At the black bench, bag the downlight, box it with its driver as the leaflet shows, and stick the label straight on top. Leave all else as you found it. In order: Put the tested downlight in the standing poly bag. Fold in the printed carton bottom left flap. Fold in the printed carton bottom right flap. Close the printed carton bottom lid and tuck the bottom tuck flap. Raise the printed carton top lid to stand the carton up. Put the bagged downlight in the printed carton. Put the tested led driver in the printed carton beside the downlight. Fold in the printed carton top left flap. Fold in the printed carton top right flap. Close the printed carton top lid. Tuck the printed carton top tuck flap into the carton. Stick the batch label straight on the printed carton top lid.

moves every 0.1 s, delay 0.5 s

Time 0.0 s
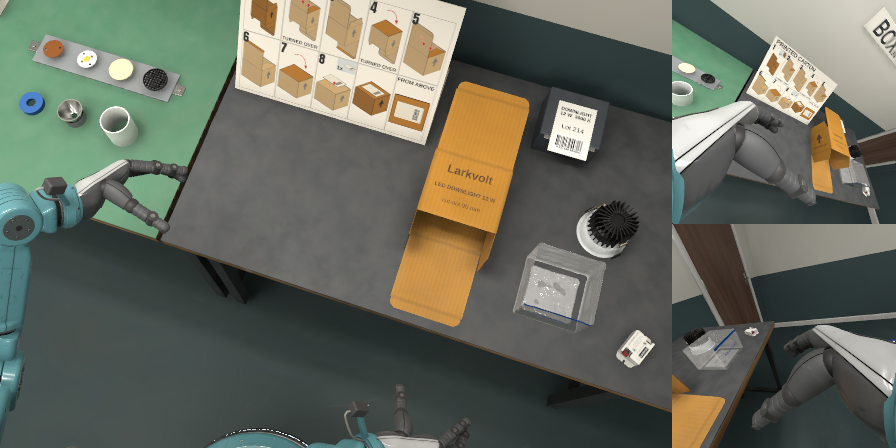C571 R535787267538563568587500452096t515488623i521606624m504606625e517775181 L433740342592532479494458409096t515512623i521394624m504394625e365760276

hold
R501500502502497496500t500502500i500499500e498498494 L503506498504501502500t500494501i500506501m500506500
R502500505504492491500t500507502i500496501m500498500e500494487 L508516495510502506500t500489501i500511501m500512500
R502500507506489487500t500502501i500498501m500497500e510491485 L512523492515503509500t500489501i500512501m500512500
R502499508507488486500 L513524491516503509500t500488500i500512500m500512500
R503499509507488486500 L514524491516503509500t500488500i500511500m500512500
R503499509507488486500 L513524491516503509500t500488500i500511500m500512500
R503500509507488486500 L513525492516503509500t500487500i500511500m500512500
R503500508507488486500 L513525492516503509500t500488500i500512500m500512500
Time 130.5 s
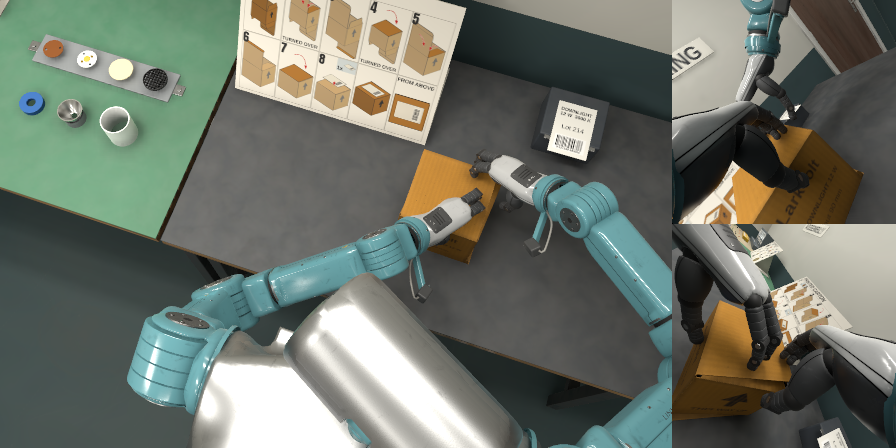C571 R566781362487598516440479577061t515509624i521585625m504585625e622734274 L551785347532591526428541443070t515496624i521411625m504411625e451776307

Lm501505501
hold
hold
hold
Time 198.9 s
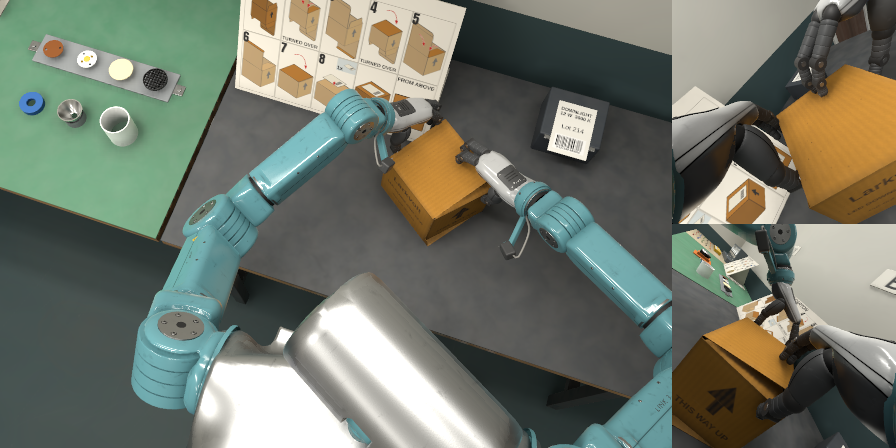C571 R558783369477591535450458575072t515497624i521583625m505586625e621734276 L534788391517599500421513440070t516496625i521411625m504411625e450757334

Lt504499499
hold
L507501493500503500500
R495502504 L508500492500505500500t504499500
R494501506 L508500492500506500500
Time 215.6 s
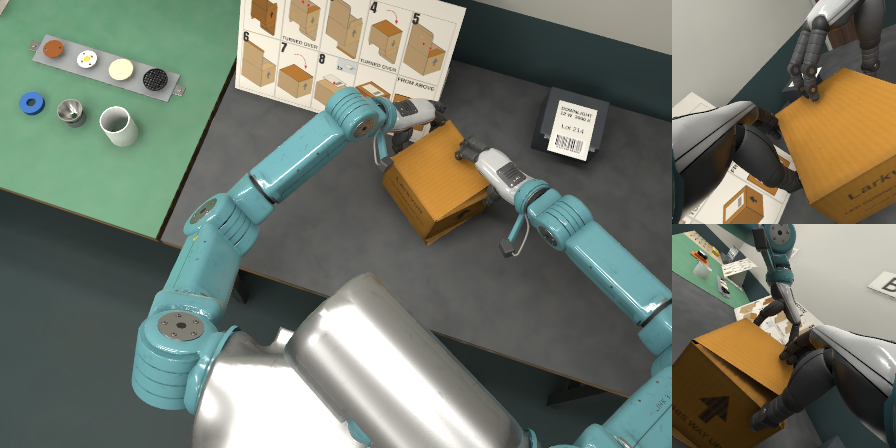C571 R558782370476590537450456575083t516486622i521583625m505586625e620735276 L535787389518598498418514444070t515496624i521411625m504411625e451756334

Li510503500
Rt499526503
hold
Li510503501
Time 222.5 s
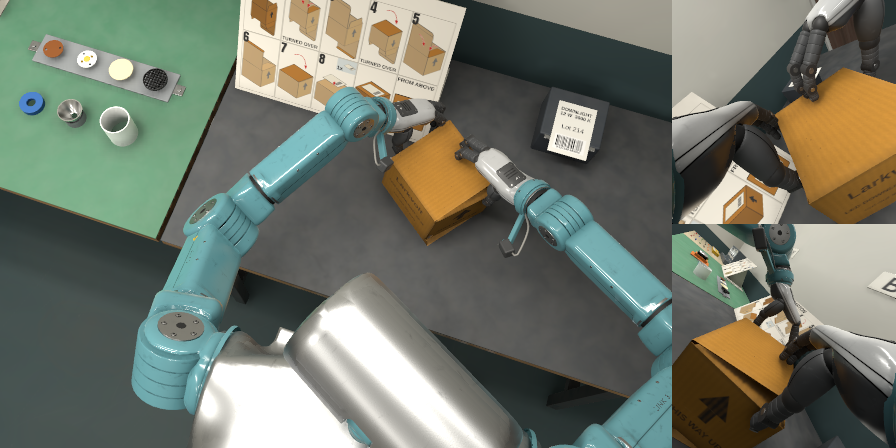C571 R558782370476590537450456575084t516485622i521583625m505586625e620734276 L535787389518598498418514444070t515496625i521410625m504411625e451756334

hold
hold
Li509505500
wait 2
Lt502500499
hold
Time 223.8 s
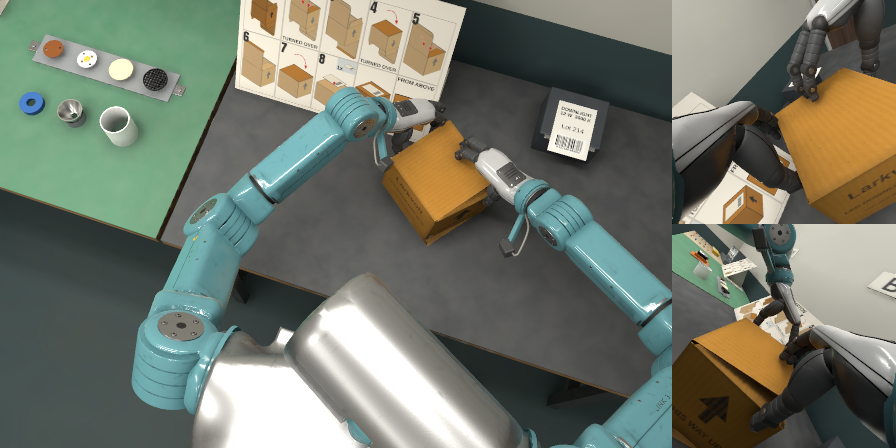C571 R558782370476590537450456575084t516485622i521583625m505586625e620734276 L535787389518598498418514444069t515496624i521412625m504411625e451756334

hold
hold
Li509504500
Lt501500500
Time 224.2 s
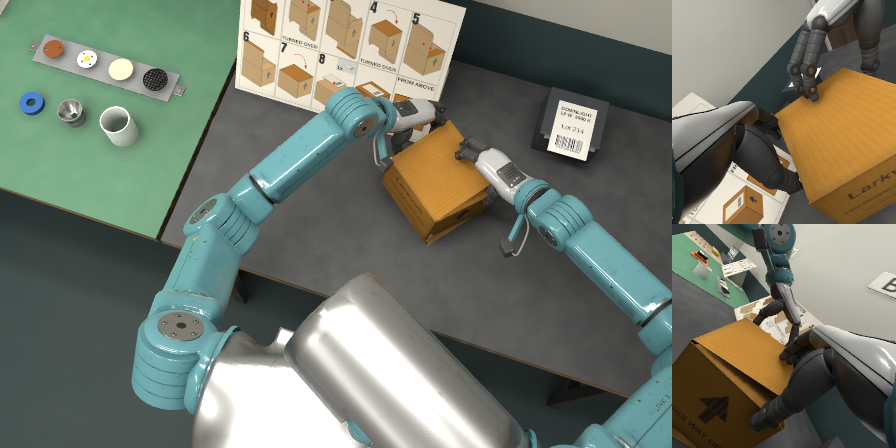C571 R558782370476590537450456575084t516485622i521583625m505586625e620734276 L535787389518598498418514444070t515496624i521410626m504411625e451756334

hold
hold
hold
Li510503500
hold
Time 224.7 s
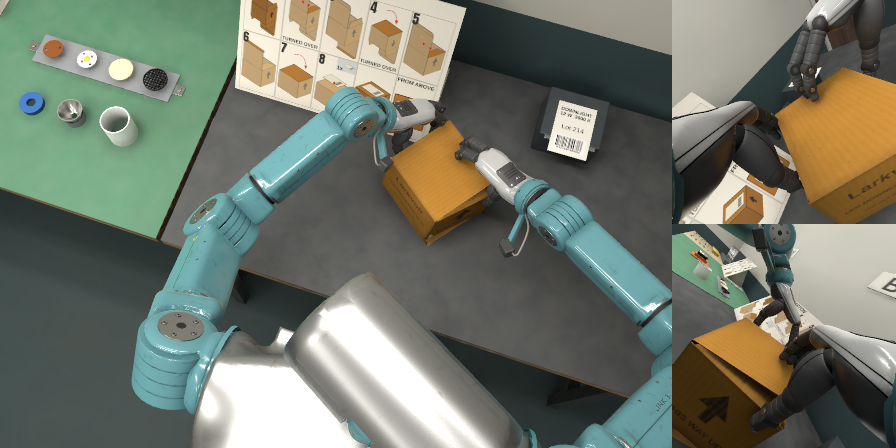C571 R558782370476590537450456575084t516485622i521583625m505586625e620734276 L535787389518598498418514444070t515496624i521411625m504411625e451756334

hold
hold
hold
hold
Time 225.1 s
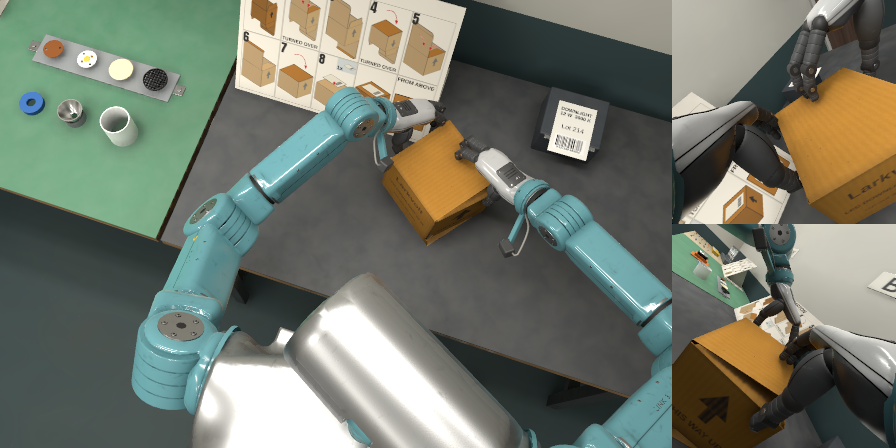C571 R558782370476590537450456575084t516485622i521583625m505586625e620734276 L535787389518598498418514444070t515496624i521411625m504411625e451756334

R492502507
R492502505504500503500 L509504489501505502500
R493503502503501503500 L507504491501503502500i510502501
R494504500502501503500 L505504493501502502500i509502501
R496504499502501502500 L504504495501501501500
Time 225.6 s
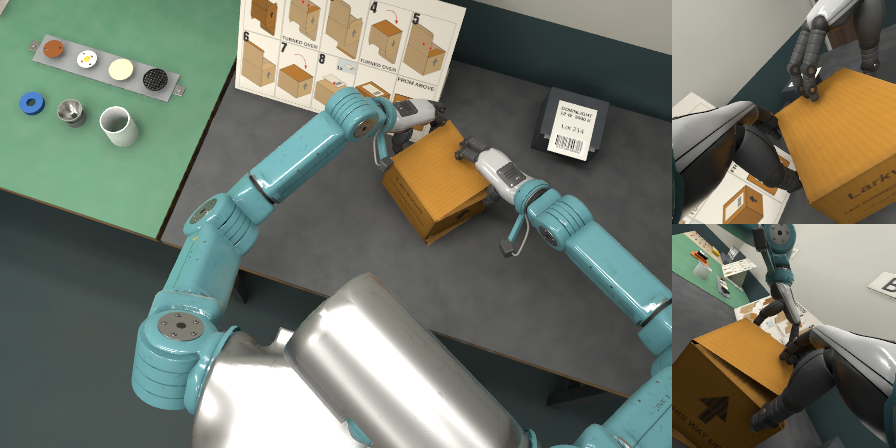C571 R558782370476590537450456575084t516485622i521583625m505586625e620734276 L535787389518598498418514444070t515496624i521411625m504411625e451756334

R496504498501501501500 L503504496500501501500
R497504497501501501500 L502503497500501501500
R497503497500501501500 L502502498501500501500
R498503498 L501501498501500501500i504502500
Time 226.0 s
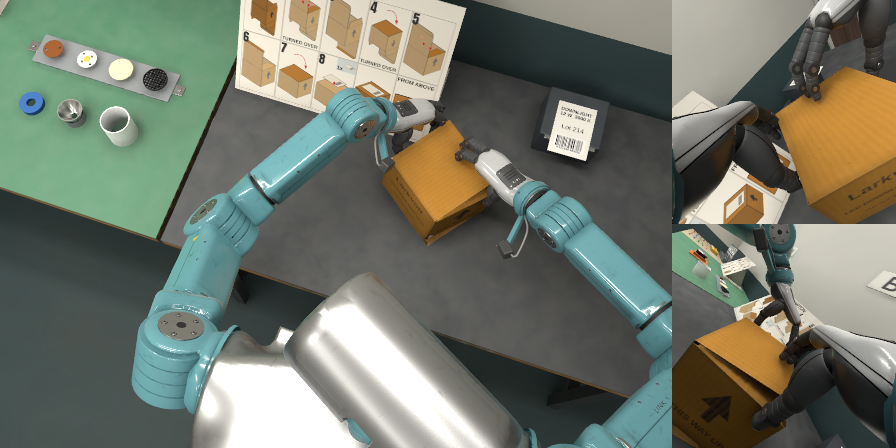C571 R558783369476590537451456576081t514489623i521583625m504588626e620737275 L535787390518598499420514442070t515496624i524411626m504411625e451756334

R498502499500499501500 L501501495501499501500i502501500
R499502498500496501500 L501500492500498501500
R498502497500493501500 L501500488500496501500i500500499
R501502497500492501500 L500500486500494500500i500499499
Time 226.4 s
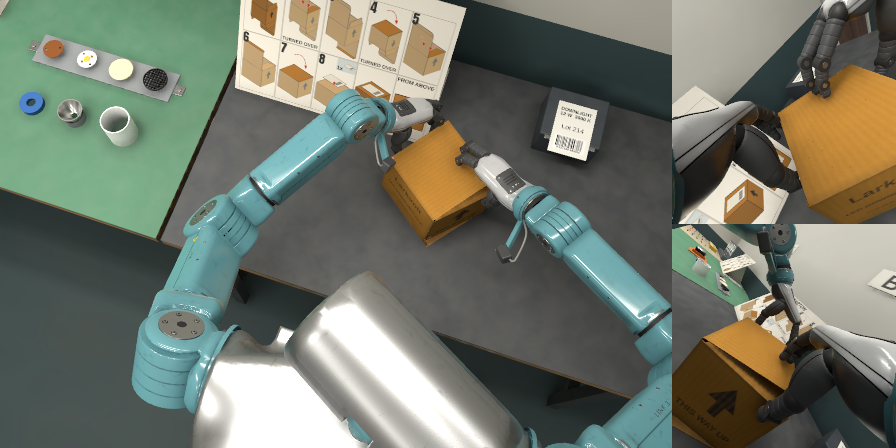C571 R558783367478590536452457577074t513497624i521583625m505589626e620739273 L534788391518598499422514439069t515496624i527412626m504411625e450757334

R503502498500492500500e504476510 L501500486501493500500i499498499
R504502499500493500500 L501500486501493500500t503500500
R503502499500493500500 L502500486500493500500i499498500
R502502497500490501500 L501500484500492500500i499498500e498507491
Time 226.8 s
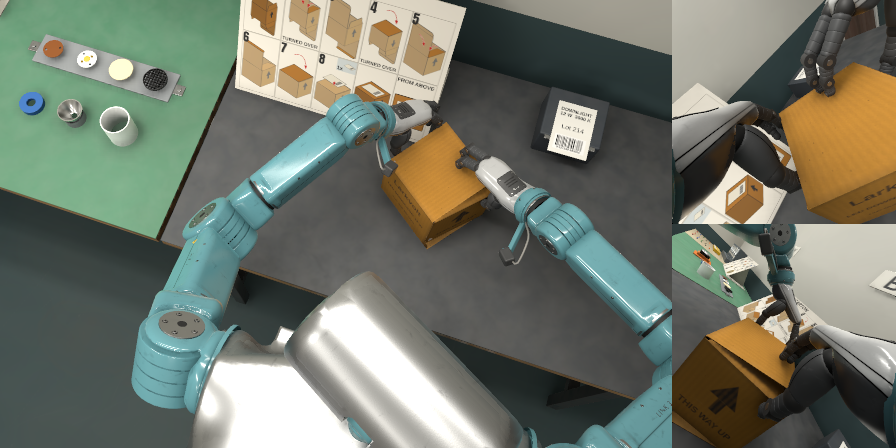C571 R558784366476590535449457574072t513499624i521583625m504589625e622735274 L533788389517599500425513435069t515496624i527413626m504411625e450758332

R502502496500488501500 L500500481500490500500t504500500i499498500
R502502495500487501500 L500500480500488500500i498498500
R502502495500487501500 L501500479500488500500
R502501495500487501500 L501500479500488500500t504501501
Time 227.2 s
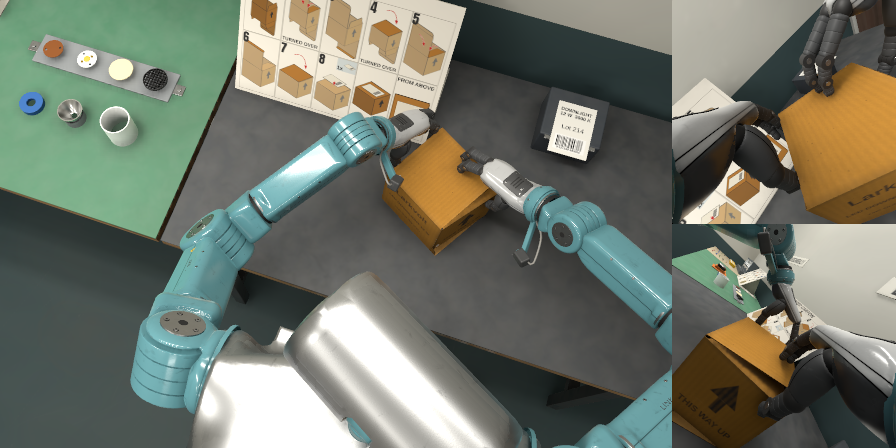C571 R560784365472590532441457568071t514500624i521583625m505589626e623729275 L532788384517599503433513427069t514495624i524412625m504411625e448762328

R501501495500487500500 L501500479500487500500
R500501495500487500500 L501499480500487500500t505500501
R499501497500488501500 L501499482500488500500e506505493
R498501500499489501500 L500500486500489500500t505499500e502500500
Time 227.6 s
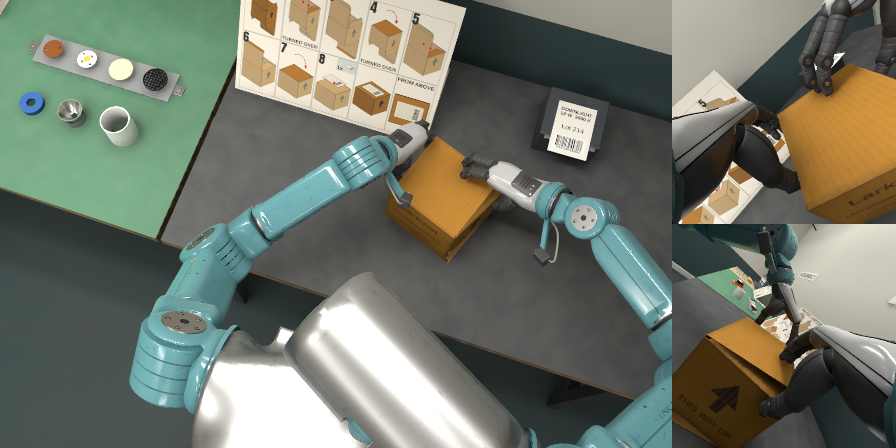C571 R562784363467590527430457557070t513501624i521583625m505589626e621737273 L532788377516599505446513417070t514496624i521411625m504411625e448767323

R496501502499489501500 L499500491500490500500e503500500
R495501503499491500500 L499500493500491501500t505499500e506501497
R495501503500493500500 L500500494500493501500i501499501
L501499497500496500500t505499500
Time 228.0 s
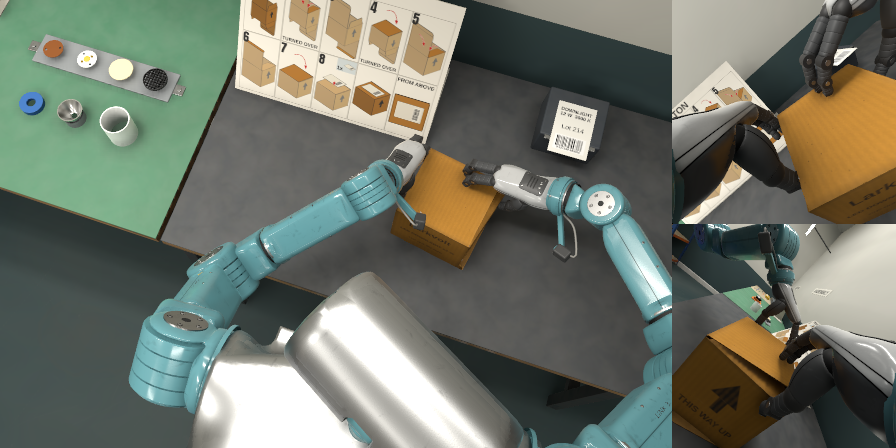C571 R563784361462590522421457543069t513501624i521583625m505588626e618739275 L531788369515598508462513409071t514497625i521410625m504411625e450770318

Lt505499500
Li501501500
Lt505498500
hold
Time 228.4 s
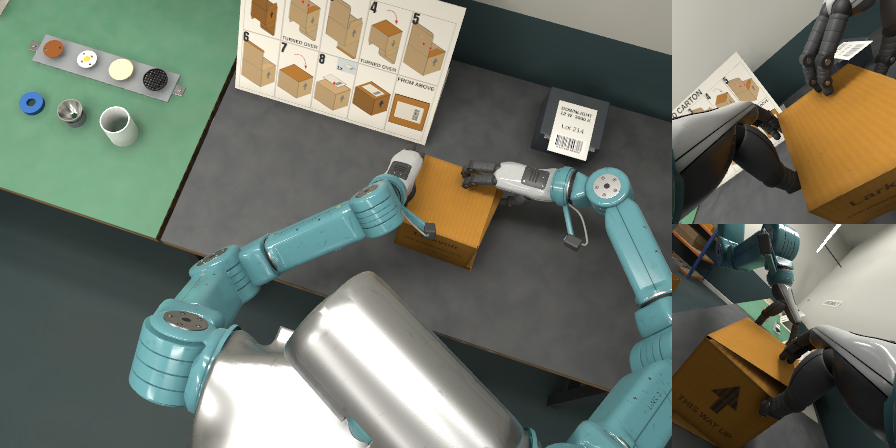C571 R563784362460590516416457533069t513501624i521583625m505588625e614739280 L530788366513599510473513405071t515496625i521410625m504411625e451771317

hold
hold
Lt505499500i501501499
hold
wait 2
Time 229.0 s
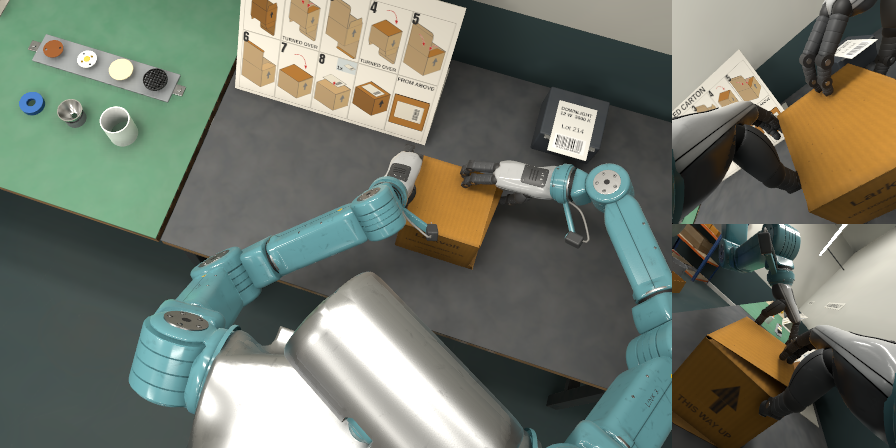C571 R563784362460590516416457532069t513501624i521583625m505588626e614739281 L530788366514599510474513404070t515496624i521410626m504411625e451771317

Li501499500
hold
Lt505499501
R497501499 L499499500t502494500i500506500m500504500
R500501498 L490497504t500489500i500511500m500510500
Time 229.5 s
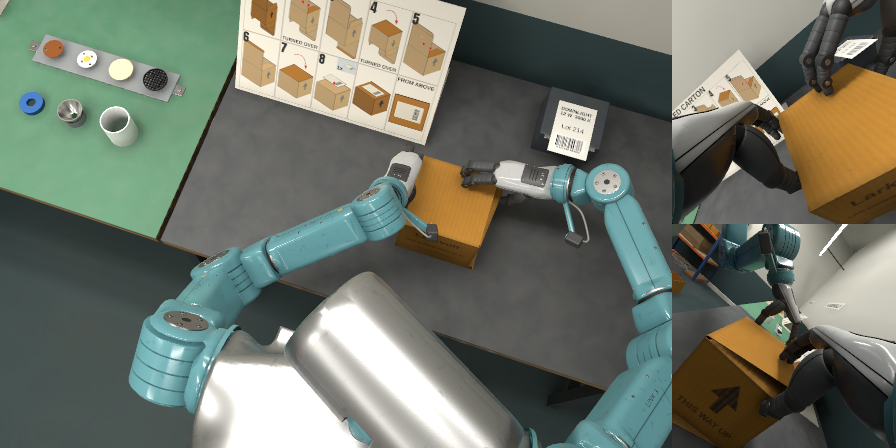C571 R563784362460590516416457532069t513501624i521583625m505588626e614739281 L530788366514599510474513404069t515496624i521412625m504411625e451771317

R503501497 L481497506499500499500t500488500i500514500m500512500
Rm500497499 L477501503495501498500t499488500i500513500m500512500
R501501499499500500500m500496500 L478506497491503496500t499490500i500512500m500512500
Rt500501500 L481509492488505494500t499491500i500504500m500505500
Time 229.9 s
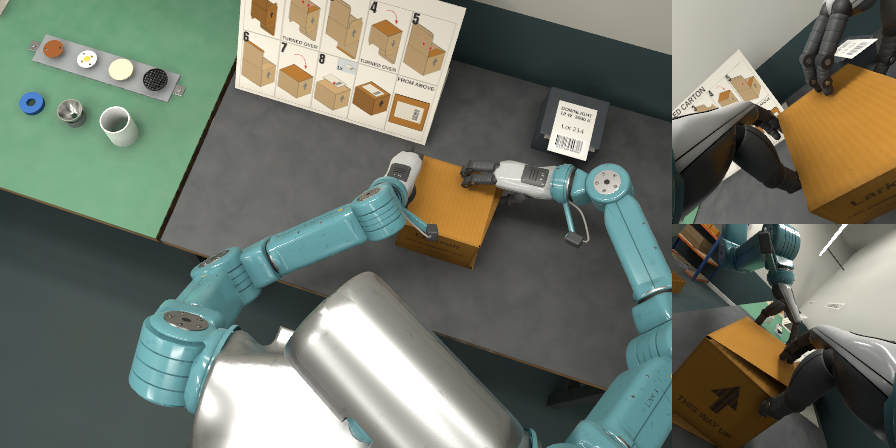C571 R563784362460590516416457532069t513501624i521583625m505588626e614739281 L529788366514599510474513404068t516495624i521412625m504412625e451771317

L482512489486507492500t500496500i500504500m500505500
L484511489488508491500t500497500m500504500
Rt500500499 L486510490491509491500t501500500i499500500m500501500
Ri500501500 L488509491495511490500t501489498i500507499m500504499
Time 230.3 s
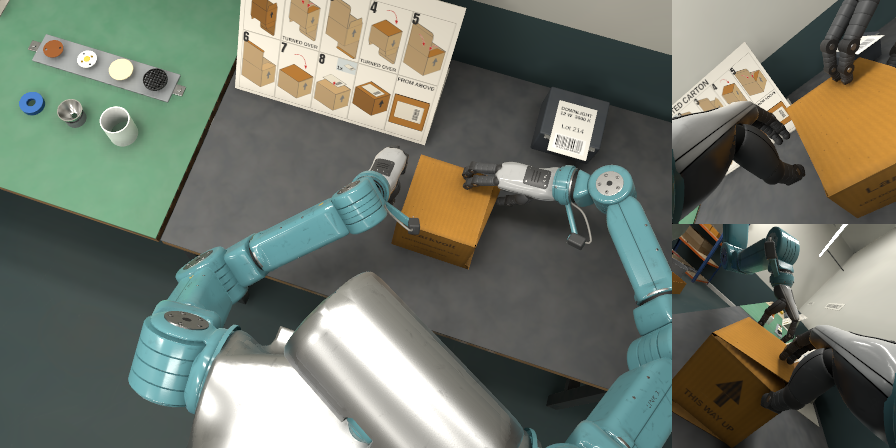C571 R564784361459590516416456532060t515510625i521583625m505587625e614739280 L521789366517598503473508404039t515481624i521428625m504426625e443771316

L490508492498513489500t500498500i500501500m500501500
Rt500498500i500504500m500501500 L491506493501514489500t500494499i500504499m500503499
L492506494503514489500t499503501i500497501m500499500
L492506495504514488500
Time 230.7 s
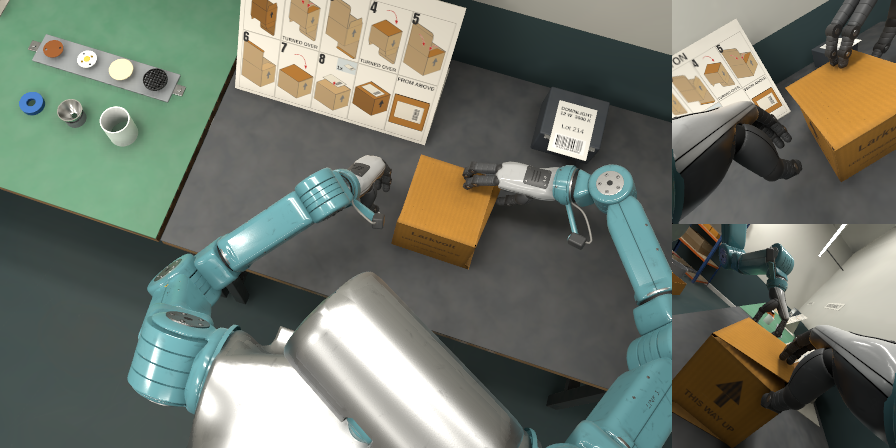C571 R564784361459590516416456532060t515509625i521583625m505586626e614739280 L515793361528595484462496408030t515476624i521432625m504432625e431771312

Rt500498500i500502500 L492506495504514488500i500498501m500499501
Rm499500500 L492506494504513488500
L493506494504512489500
L493506494506511490500
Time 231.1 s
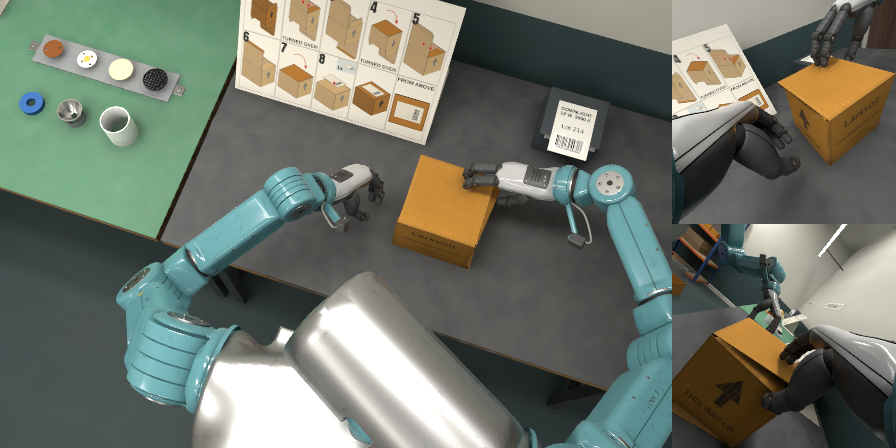C571 R564784361459590516416456532063t515508624i521586625m505587625e614739280 L511796358539589478444504417022t515471624i521435625m504433625e420769308

L493505495507509490500
L493505494508506490500
L493505494509504491500
Rm500499500 L494505493510503492500
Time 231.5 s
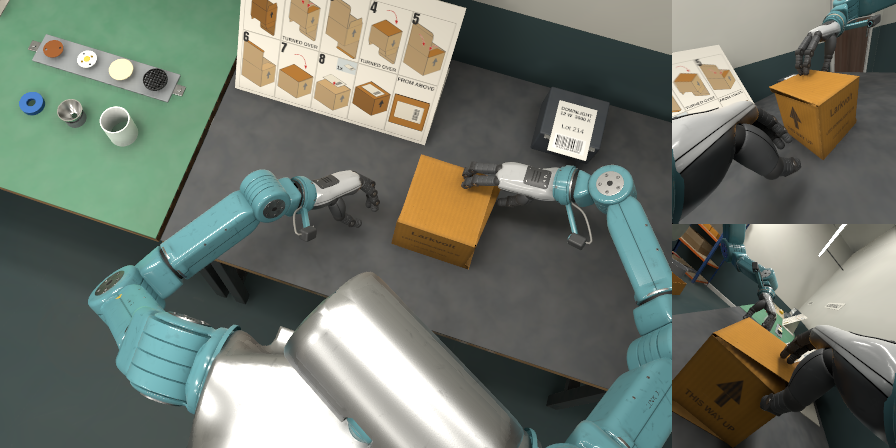C571 R564784361459590516416456532066t515506624i521587625m504588625e614739280 L508798355549583475431519430026t515474624i521433626m504432626e411765307

L494505493510501492500
L494505493511499493500
L494505493513497493500
L495505493514495493500
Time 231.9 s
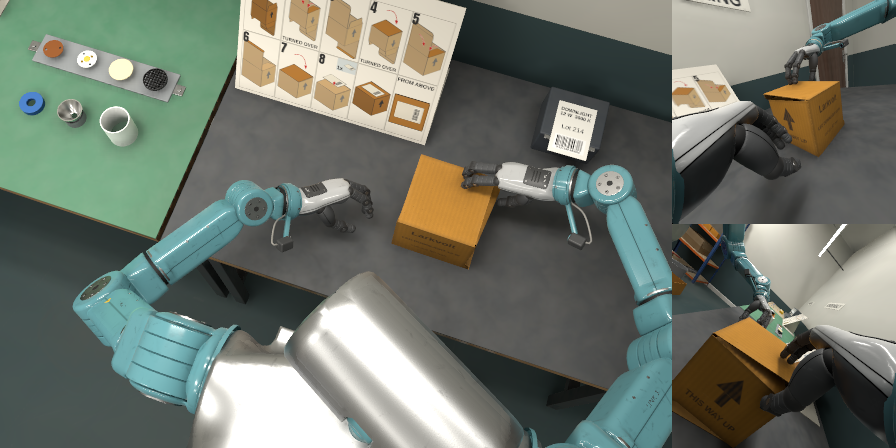C571 R564784361459590515416456532066t515506624i521587625m504588625e614739280 L506800353558579479429537440026t515474624i521433626m504432626e407765303

L495505493514492493500
L495505492514491494500
Rm501498500 L495505492515490494500
L495505493515490494500
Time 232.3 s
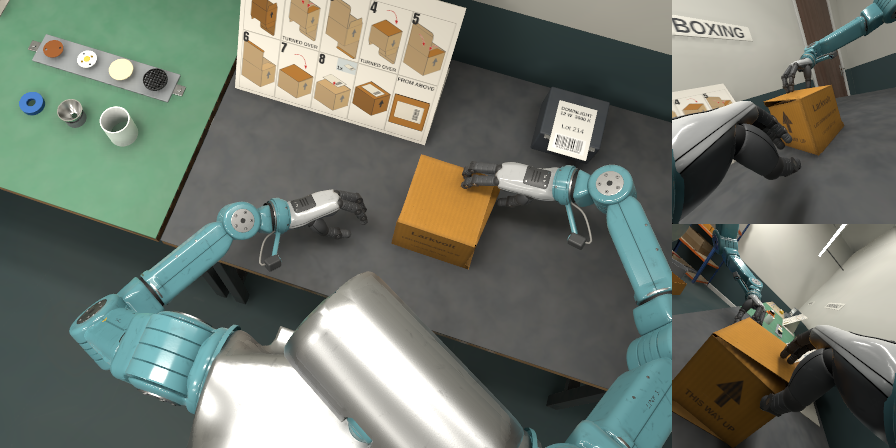C571 R564784361459590515416456532066t515506624i521587625m504588625e614739280 L503801350567574493434554447026t515474624i521433626m504432626e407768292

L495506493515490494500
L495506493515490494500e533506466
Rm500498500 L495506493515490494500e531503472
L495506493515490494500e533502477
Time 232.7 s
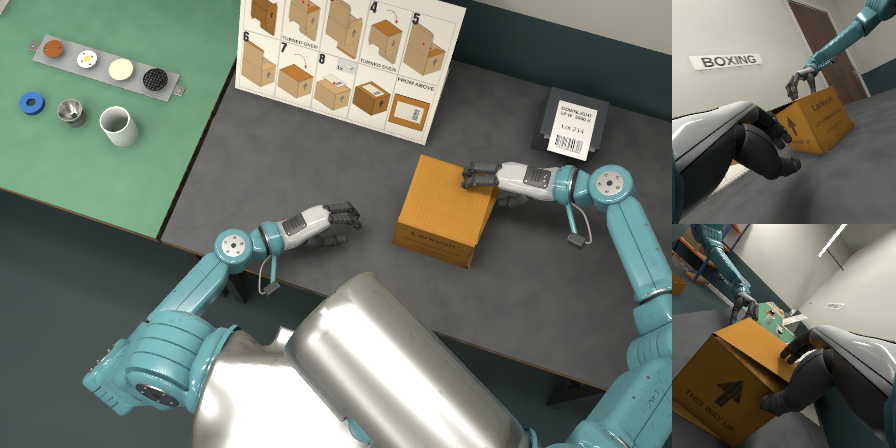C571 R564784361459590515416456532066t515506624i521587625m504588625e614739280 L501803348573566516447570452026t515474624i521433626m504432626e414774273

L496506493514490494500e535502482
L497505495512491495500e528501488
L498504496510493496500e517501495
Rm499498500 L498503497507495497500e508501499
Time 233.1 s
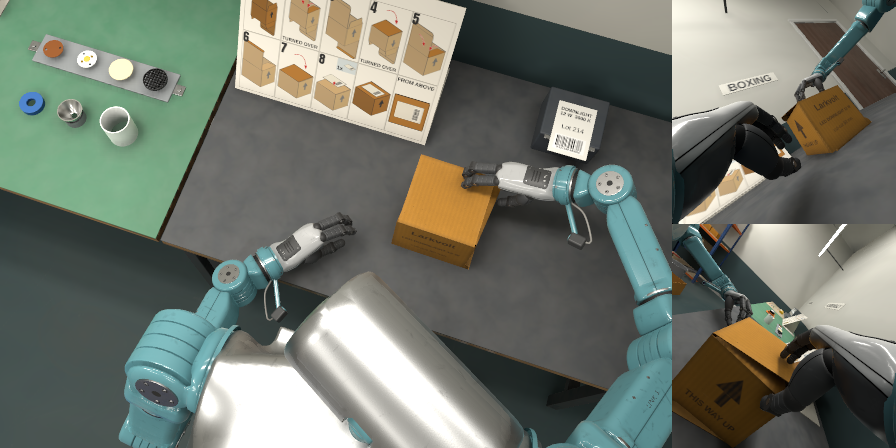C571 R564784361459590516416456532066t515506624i521587625m505588625e614739280 L499805346574553540460584462026t515474624i521433626m504432626e429777258

L499502498505497498500
L500501499e499500501
L500501500501499500500e495500502
hold
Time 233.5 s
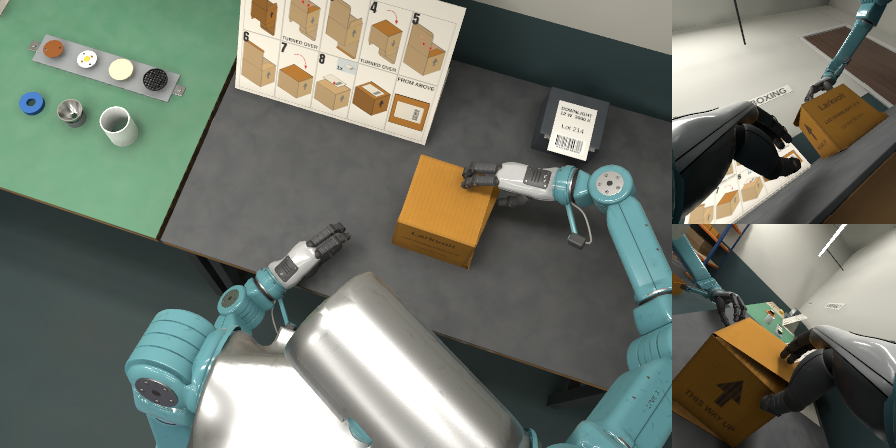C571 R564784361459590516416456532066t515506624i521587625m505588625e614739280 L497806344572539558472592474026t515474624i521433626m504432626e440778252

L500500500500500500500
hold
hold
hold
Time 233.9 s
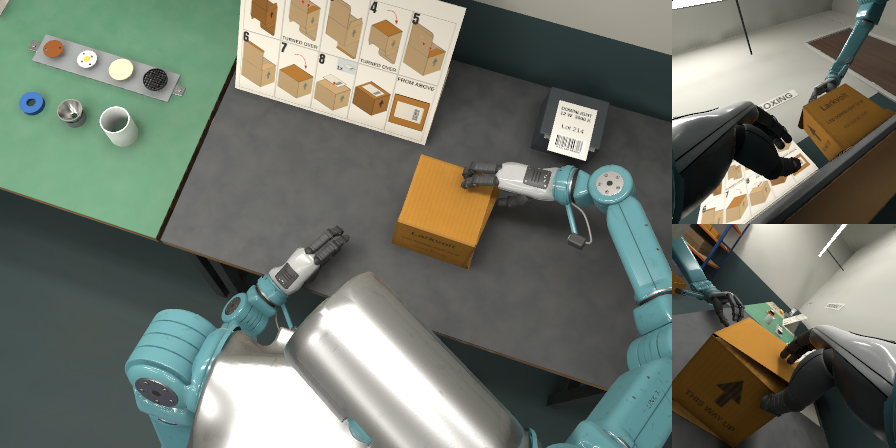C571 R564784361459590515416456532066t515506624i521587625m504587625e614739280 L497807344570534562474594477026t515474624i521433626m504432626e440778253

Rm501498500
hold
hold
hold
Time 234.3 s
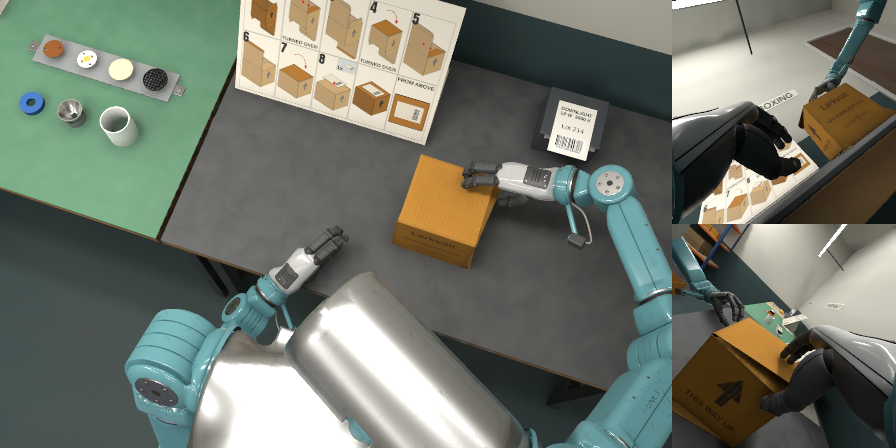C571 R564784361459590516416456532066t515506624i521587625m504587625e614739280 L497807344570534562474594477026t515474624i521433626m504432626e440778253

hold
hold
hold
Rm500499501
hold
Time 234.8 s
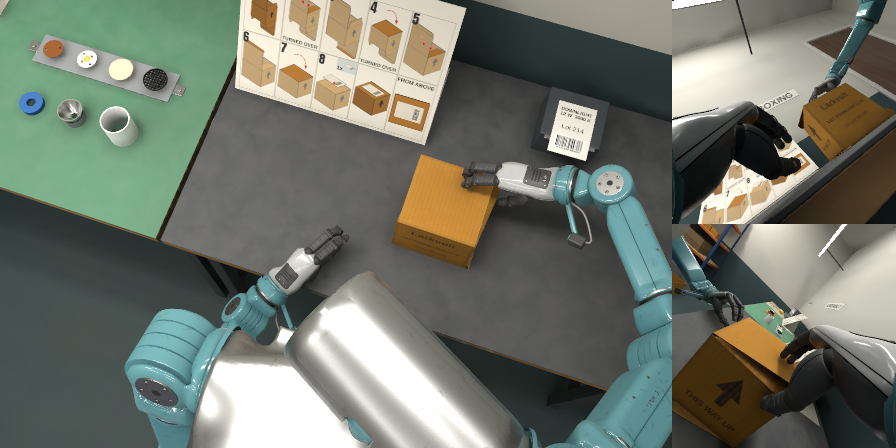C571 R564784361459590516416456532066t515506624i521587625m504587625e614739280 L497807344570534562474594477026t515474624i521433626m504432626e440778253

hold
hold
hold
Rm499498500
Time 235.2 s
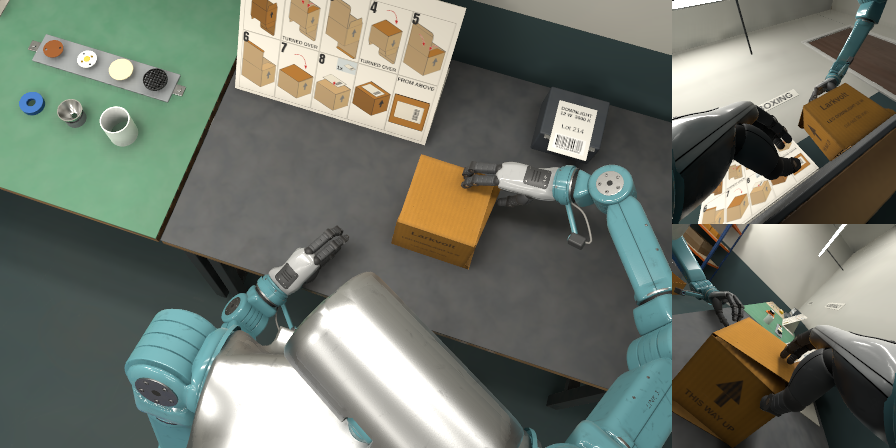C571 R564784361459590516416456532066t515506624i521587625m504587625e614739280 L497807344570534562474594477026t515474624i521433626m504432626e440778253

hold
hold
hold
hold
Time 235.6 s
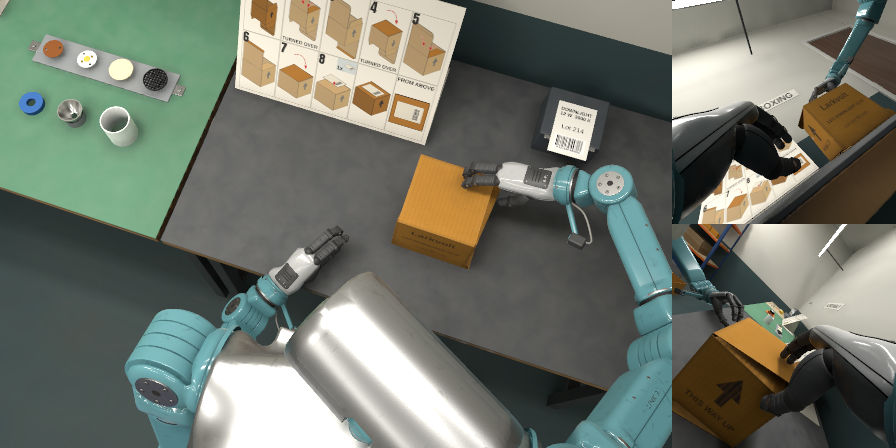C571 R564784361459590516416456532066t515506624i521587625m504587626e614739280 L497807344570534562474594477026t515474624i521433626m504432626e440778253

Rm500499499
hold
hold
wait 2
Rm501498500
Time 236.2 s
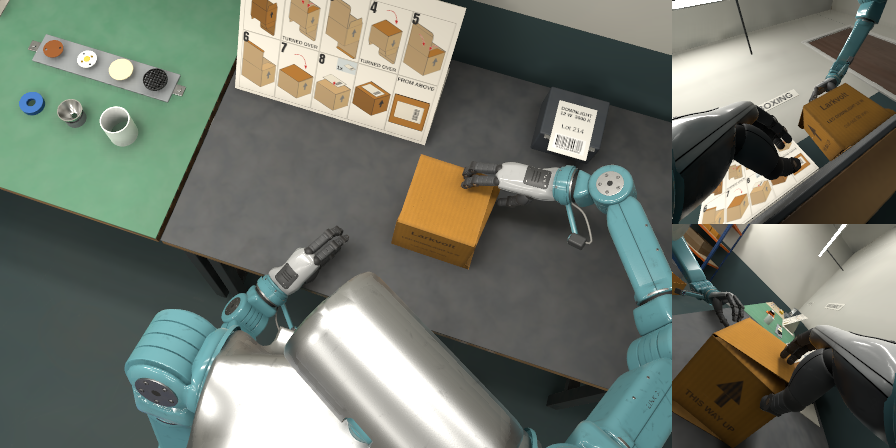C571 R564784361459590516416456532066t515506624i521587625m504587626e614739280 L497807344570534562474594477026t515474624i521433626m504432626e440778253

hold
Rm501498501
hold
hold
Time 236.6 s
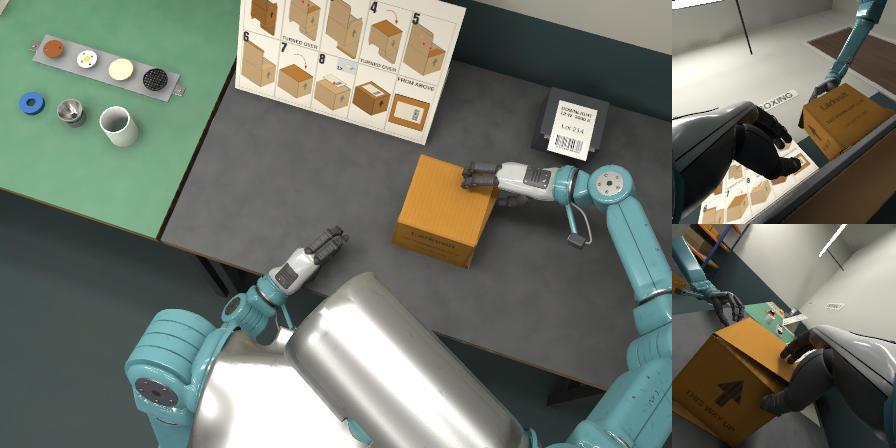C571 R564784361459590515416456532066t515506624i521587625m504588625e614739280 L497807344570534562474594477026t515474624i521433626m504432626e440778253

Rm500498500
hold
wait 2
Rm499498500
hold
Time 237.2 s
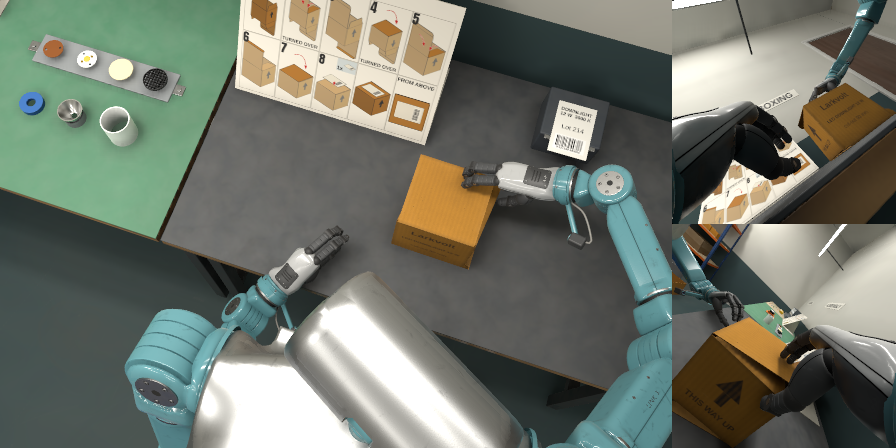C571 R564784361459590516416456532066t515506624i521587625m505587626e614739280 L497807344570534562474594477026t515474624i521433626m504432626e440778253

hold
hold
hold
hold
hold
